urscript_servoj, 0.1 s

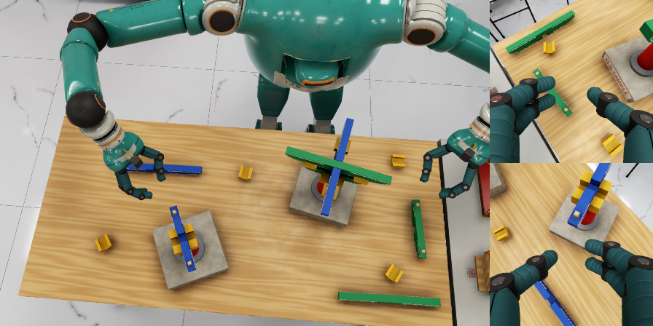R joints 39 87 8 104 -74 83 -117, 495 -359 220, 32 43 -84, 81 -59 1, 31, tips 0 -24 145, 12 23 147, -12 23 146. L joints 22 70 28 135 -95 83 -84, 432 294 190, 53 -38 -76, -62 -79 -4, 35, tips 0 27 146, 12 -26 147, -12 -26 147. Torso joints 406. Base. Camera 797 -114 1168, -36 -4 -93, -8 100 -1
servoj([0.6800, 1.5268, 0.1464, 1.8137, -1.2829, 1.4489, -2.0381]) # right
rq_move(193) # right
set_thumb([0.000, -0.024, 0.145]) # right
set_index([0.012, 0.023, 0.147]) # right
set_middle([-0.012, 0.023, 0.146]) # right
servoj([0.3854, 1.2136, 0.4971, 2.3623, -1.6600, 1.4474, -1.4746]) # left
rq_move(183) # left
set_thumb([0.000, 0.027, 0.146]) # left
set_index([0.012, -0.026, 0.147]) # left
set_middle([-0.012, -0.026, 0.147]) # left
set_torso([0.406])
set_base([0.000, 0.000, 0.0000])

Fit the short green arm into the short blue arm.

servoj([0.4524, 1.4707, 0.4014, 1.7860, -1.2004, 1.5637, -2.2650]) # right
set_middle([-0.012, 0.024, 0.146]) # right
servoj([0.3823, 1.2360, 0.4074, 2.4176, -1.8148, 1.4485, -1.2646]) # left
set_thumb([0.000, 0.027, 0.145]) # left
set_index([0.012, -0.026, 0.146]) # left
set_middle([-0.012, -0.026, 0.146]) # left
